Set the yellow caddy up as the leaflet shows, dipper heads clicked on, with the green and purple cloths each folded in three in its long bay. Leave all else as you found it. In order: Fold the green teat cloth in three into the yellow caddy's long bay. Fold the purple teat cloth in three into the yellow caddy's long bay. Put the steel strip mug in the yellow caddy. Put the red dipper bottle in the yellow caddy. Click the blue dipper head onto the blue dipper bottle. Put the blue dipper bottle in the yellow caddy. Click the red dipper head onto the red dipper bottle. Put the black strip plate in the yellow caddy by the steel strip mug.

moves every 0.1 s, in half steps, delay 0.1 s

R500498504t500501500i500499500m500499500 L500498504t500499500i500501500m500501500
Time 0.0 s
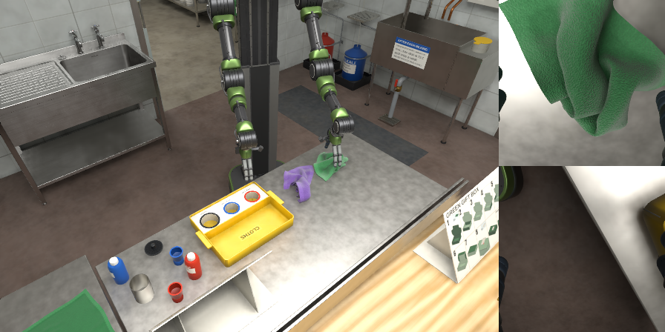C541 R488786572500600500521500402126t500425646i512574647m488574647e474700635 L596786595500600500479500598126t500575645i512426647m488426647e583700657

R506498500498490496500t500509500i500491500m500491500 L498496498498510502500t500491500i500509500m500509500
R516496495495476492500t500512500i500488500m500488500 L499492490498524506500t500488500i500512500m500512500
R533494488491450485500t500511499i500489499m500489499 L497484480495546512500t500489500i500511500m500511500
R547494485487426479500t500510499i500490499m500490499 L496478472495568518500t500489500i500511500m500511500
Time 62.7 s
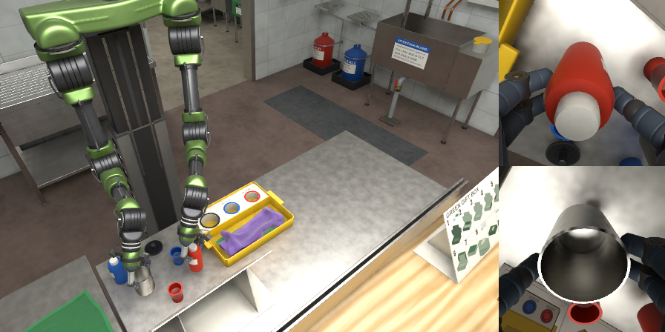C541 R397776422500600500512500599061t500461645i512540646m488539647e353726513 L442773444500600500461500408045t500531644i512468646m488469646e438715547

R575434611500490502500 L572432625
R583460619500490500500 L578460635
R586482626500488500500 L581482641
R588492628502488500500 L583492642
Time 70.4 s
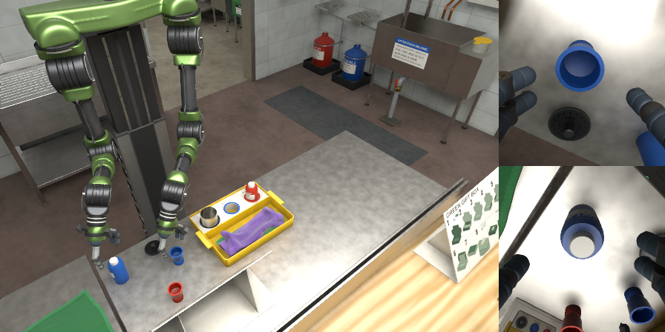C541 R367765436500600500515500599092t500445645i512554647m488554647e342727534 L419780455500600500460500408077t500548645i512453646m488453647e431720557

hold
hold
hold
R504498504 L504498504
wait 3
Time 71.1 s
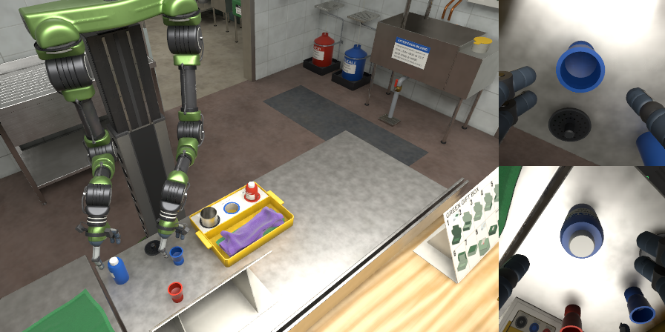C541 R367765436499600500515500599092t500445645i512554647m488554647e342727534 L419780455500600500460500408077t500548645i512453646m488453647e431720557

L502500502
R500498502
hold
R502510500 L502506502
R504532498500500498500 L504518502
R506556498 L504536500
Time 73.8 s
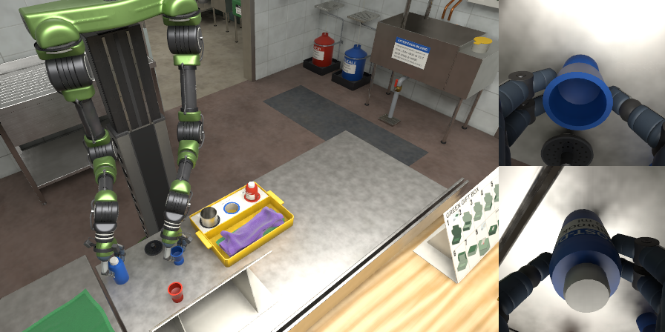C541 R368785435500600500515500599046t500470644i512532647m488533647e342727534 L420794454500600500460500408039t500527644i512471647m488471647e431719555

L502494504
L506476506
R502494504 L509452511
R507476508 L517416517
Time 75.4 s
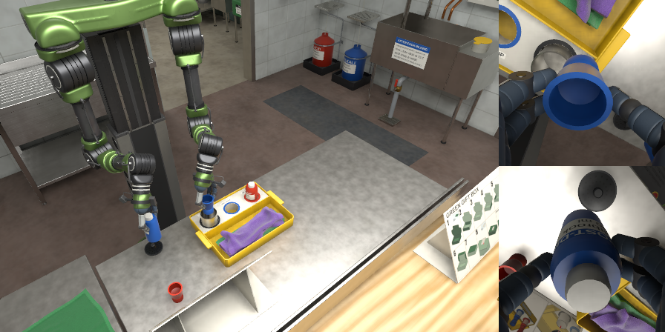C541 R404753462500600499506501600045t500470644i512532647m488533647e340727530 L455750485499600499460499408039t500527644i512471647m488471647e437726577

R624500600500490500500 L613500607
R626498600500492500500 L613502607
R626498598502492498500 L611504607
R626498598502490498500 L612508605502498498500
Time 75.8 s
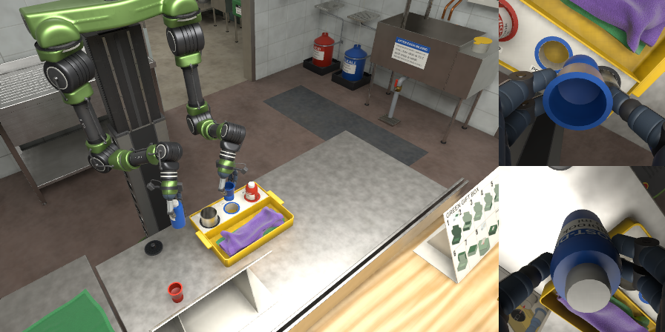C541 R425753479499600499500501600045t500470644i512532647m488533647e347727525 L474751503499600499460499408039t500527644i512471647m488471647e437727586

R624498598502490498500 L612514605
R622498600502490500500 L608522603
R622498598500492498500 L600526597
R622498598500492498500 L581524579
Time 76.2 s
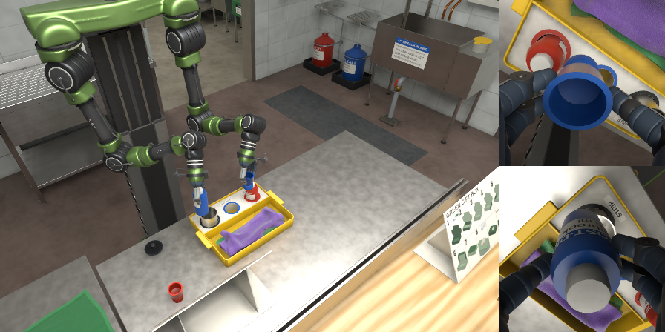C541 R447754495499600499495501600045t500470644i512532647m488533647e362725523 L494753520499600499461499408039t500527644i512471647m488471647e437727588

R620502596500490498500 L558520558
R607524587 L534512534
R590550574502492500500
R557564548
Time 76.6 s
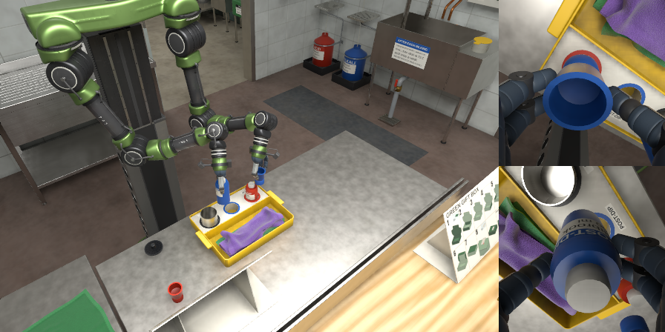C541 R467756511499600499490501599045t500470644i512532647m488533647e379720526 L504757530500600499461499408039t500527644i512471647m488471647e440727588

R526562526
R505542508
Lt500473490i500526491m500526491
hold
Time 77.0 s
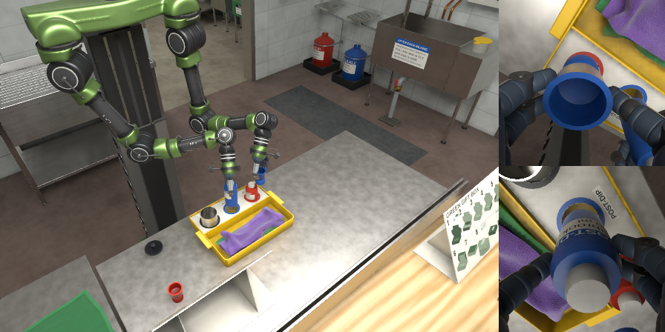C541 R473766515499600500488500599045t500470644i512532647m488533647e385718528 L504757530500600500461500408039t500527644i512471647m488471647e440727588

R498498500500500498500
R498498500t500528491i500474492m500474492
hold
hold
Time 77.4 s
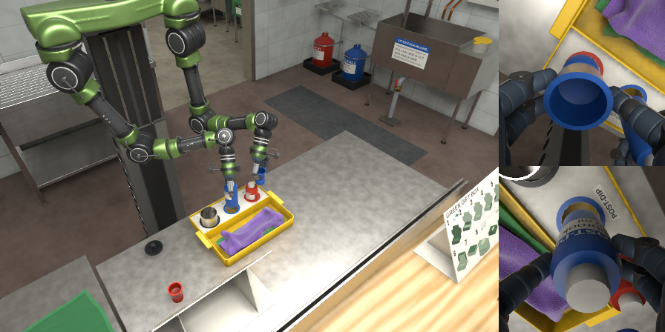C541 R473766515500600500488500599045t500470644i512532647m488533647e385718528 L504757530500600500461500408039t500527644i512471647m488471647e440727588

hold
R494496498 L492498499
R492496497 L492498497
hold
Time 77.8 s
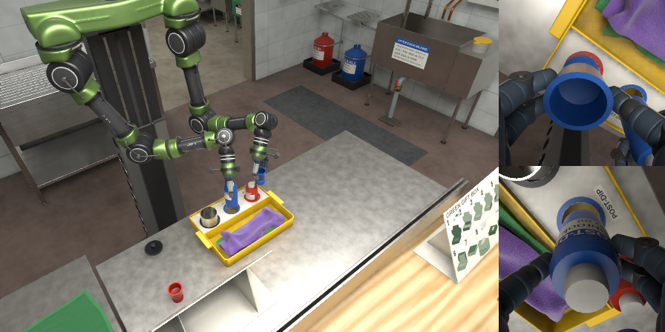C541 R473766515500600500488500599045t500470645i512532647m488533647e384718528 L504757530500600500461500408039t500527644i512471647m488471647e440727588

hold
hold
R496520498502500500500
R496542496504500500500
R496560496
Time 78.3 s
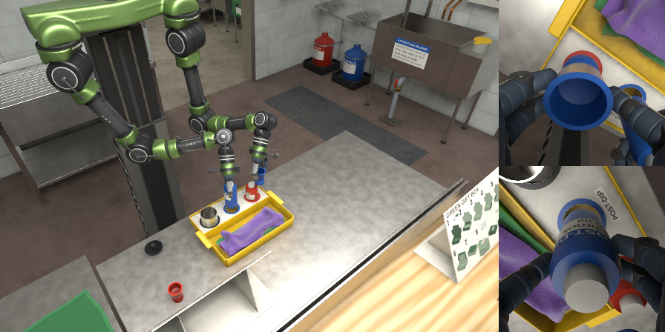C541 R472767515500600500488500599045t500470645i512532647m488533647e384718528 L504757530500600500461500408039t500527644i512471647m488471647e440727588

R496566498
R496564500
R496558500
R498538502500500498500
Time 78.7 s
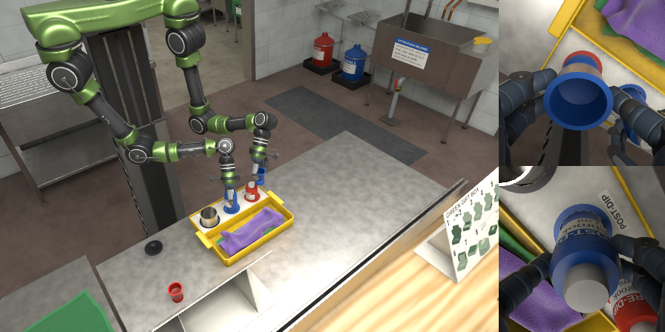C541 R472778514499600502488498599045t500470645i512532647m488533647e384719527 L504757530500600500461500408039t500527644i512471647m488471647e440727588

hold
hold
R496498500
hold
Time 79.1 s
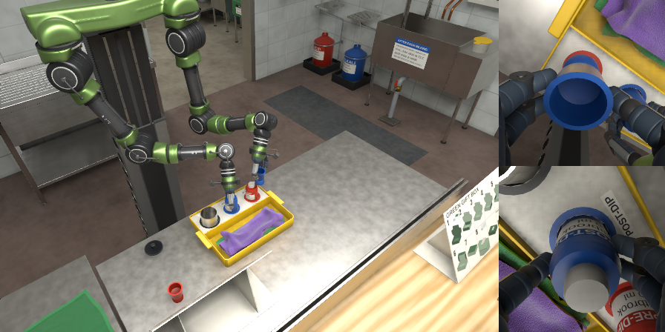C541 R472783514500600502488498599045t500470645i512532647m488533647e384718528 L504757530500600500461500408039t500527644i512471647m488471647e439727588

hold
R498502500t500515496i500487497m500487497
R498504500t500499500i500499500m500499500
Rt500499500i500501500m500501500
Rt500498500i500502500m500502500
Rt500497500i500503500m500503500
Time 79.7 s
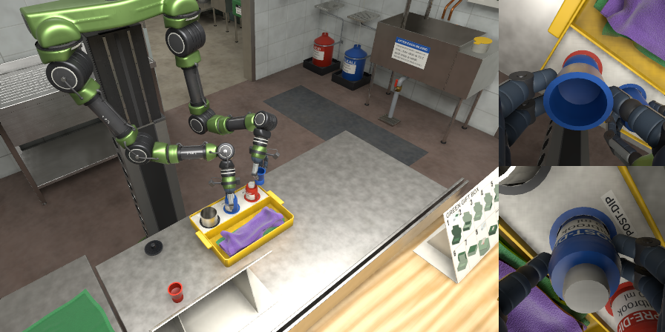C541 R472783514500600502488498599049t500467645i512534647m488535647e384718528 L504757530500600500461500408039t500527644i512471647m488471647e440727588

Rt500492500i500507500m500507500
Rt500485501i500513500m500513500
Rt500488501i500511500m500510500
Ri500506500m500505500
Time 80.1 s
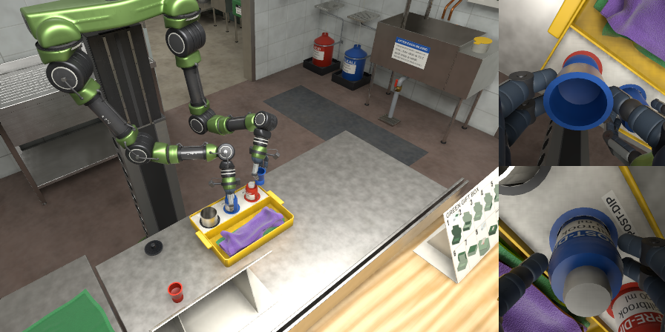C541 R472784514500600502488498599065t500459645i512541647m488542647e384718527 L504757530500600500461500408039t500527644i512471647m488471647e440727588

R496494500i500502500
R496474500
R498444500 L496496500
R498404500 L486482497
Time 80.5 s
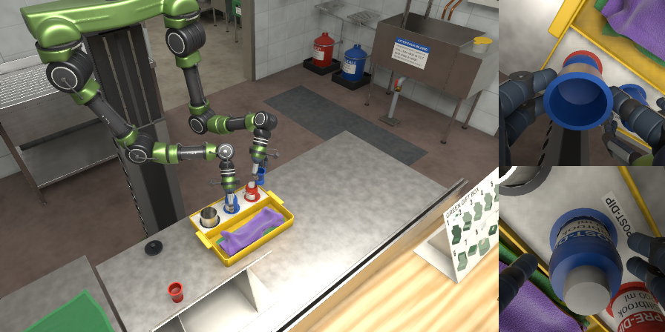C541 R472783514500600502488498599077t500452646i512547647m488547647e384719527 L504757530500600500461500408039t500527644i512471647m488471647e440727588

R493378490500502500500 L470468492
R473390452500514500500 L439462482
R452422411500526500500 L410464472
R434460376500536502500 L384476463500502500500
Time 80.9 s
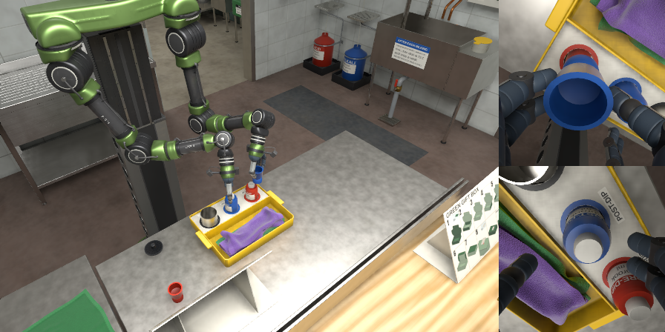C541 R471765512501600502490498600077t500452646i512547647m488547647e383719527 L500753528500600500461500408039t500527644i512471647m488471647e438727589

R427484359500540502500 L373490456
R425494353500542502500 L373508456
R425498351498542500500 L382524460
R425498351498542500500 L408532472
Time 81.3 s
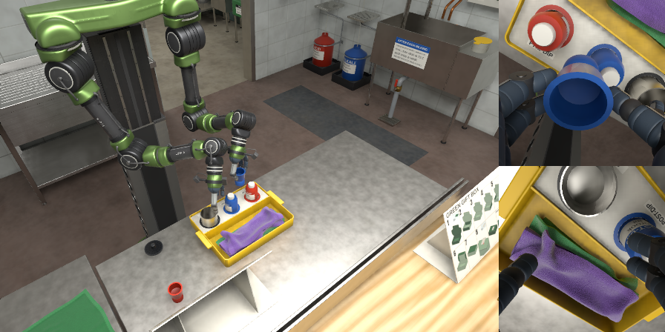C541 R460760489500600502512498599077t500452646i512547647m488547647e378721520 L480751521501600500460501408039t500527644i512471647m488471647e430727595

R425500353498542502500 L435530482
R425500353498542502500 L462520492
R427500353498542502500
R427500351498542502500
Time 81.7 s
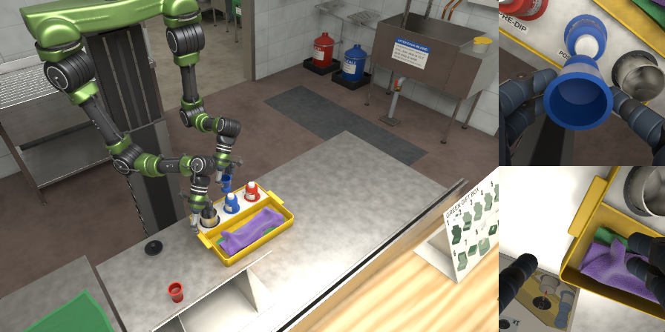C541 R447760464501600502537498593077t500452646i512547647m488547647e375721513 L467756517500600500460500408039t500527644i512471647m488471647e427726601

R427504353498542502500 L498500500
R429526359498534500500
R432552367496524500500
R437578380
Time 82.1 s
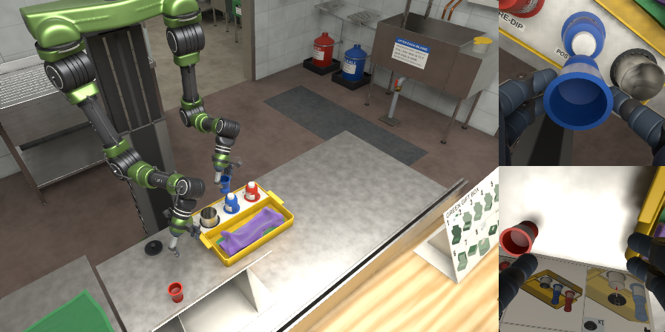C541 R435762438500600501558499582077t500452646i512547647m488547647e376718503 L466756517500600500460500408039t500527644i512471647m488471647e427726602

R445590394
R455582417
R468562440
R482536465
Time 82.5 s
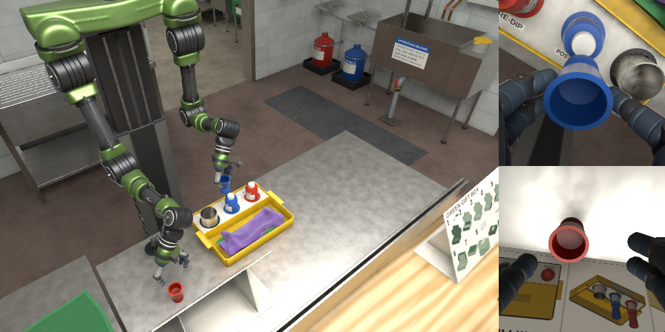C541 R425776419500600501562499578077t500452646i512547647m488547647e376716494 L466756517500600500460500408039t500527644i512471647m488471647e426726602

R493516486
hold
hold
hold
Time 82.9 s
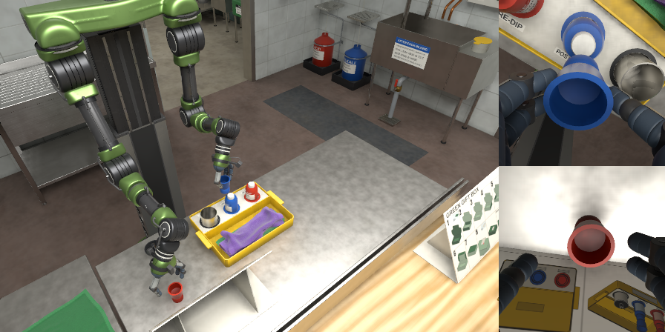C541 R423780414500600500562500579077t500452646i512547647m488547647e376715492 L466756517500600500460500408039t500527644i512471647m488471647e426726602

hold
hold
R500498502 L500500502
R502498504
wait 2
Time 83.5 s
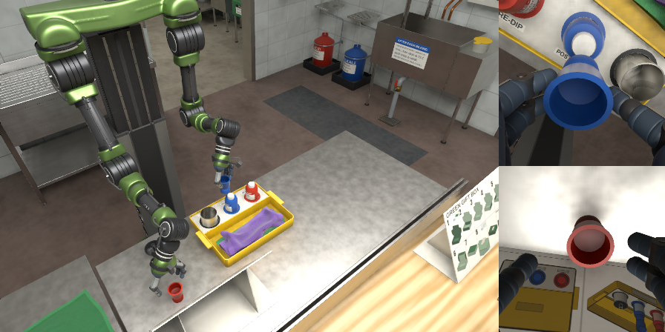C541 R423781415500600500562500579077t500452646i512547647m488547647e376715492 L466757517500600500460500408039t500527644i512471647m488471647e426726602

hold
hold
L514504493502500500500
L531512484504500500500
L535522482
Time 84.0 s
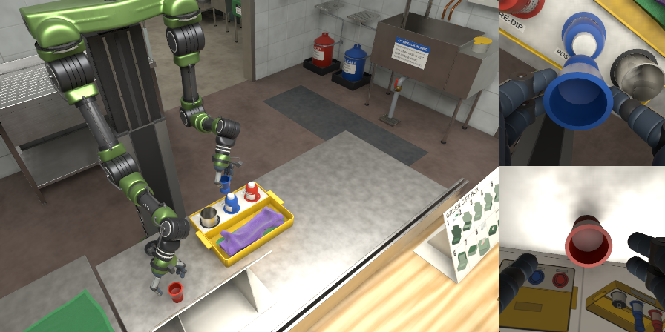C541 R424780415500600500562500579077t500452646i512547647m488547647e376715492 L467757517500600500460500408039t500527644i512471647m488471647e427726601

L529528484502500498500t500474491
L516532493502500498500
L506530498
L500526502
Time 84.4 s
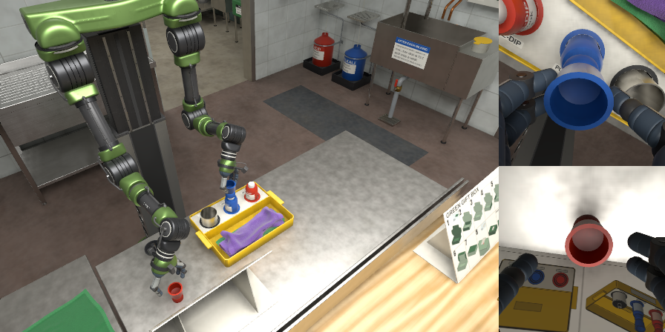C541 R424781415500600500562500579077t500452646i512547647m488547647e376715492 L472761514500600502460502408039t500527645i512472646m488471647e430727597

L498522502
L498518502
L498520502
L498524502
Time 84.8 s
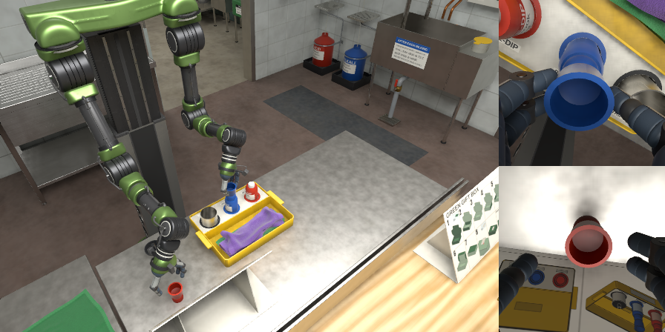C541 R423780415500600500562500579077t500452646i512547647m488547647e376715492 L472764514501600502460502408039t500528645i512472646m488472646e429727597

L498528502t500471488i500524493m500524493
hold
L500524504
L500514504
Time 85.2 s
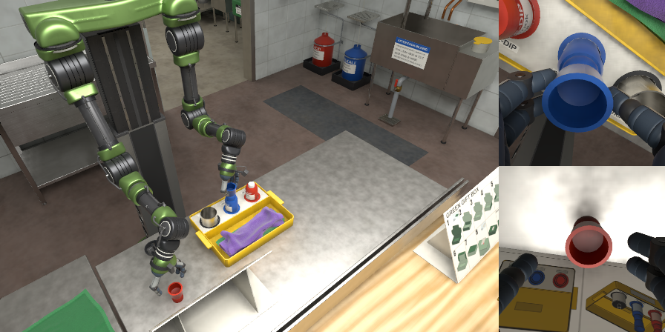C541 R423780415500600500562500579077t500452646i512547647m488547647e376715492 L472765514501600502460502408038t500526644i512471646m488471646e429727597

L500502504
L500494504
L500490504
L498490504
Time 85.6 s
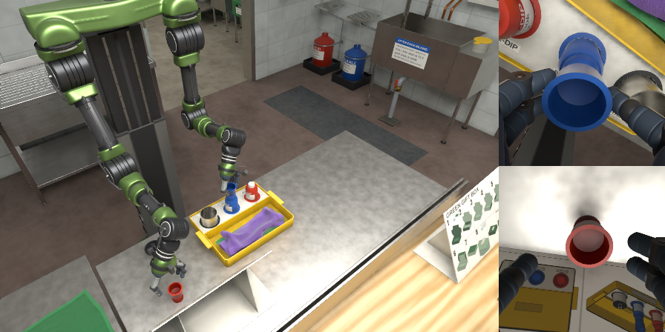C541 R424781415500600500562500579077t500452646i512547647m488547647e376715492 L472765514501600503460503408039t500526644i512471646m488470646e430727597

hold
hold
hold
hold
